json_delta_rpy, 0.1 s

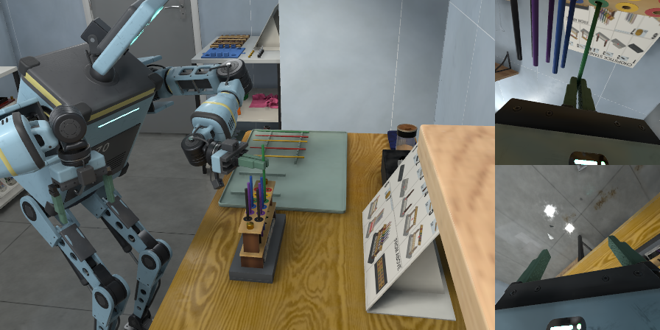R 379 -329 233, 0 0 -100, 25 97 0, 110. L 659 5 253, 100 0 0, 0 100 0, 6. Base. Camera 1217 -954 804, -48 76 -45, 86 51 -5

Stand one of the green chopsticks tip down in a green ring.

{"left": {"position": {"x": 0.1, "y": -0.1, "z": -11.2}, "grip": 0.00}}
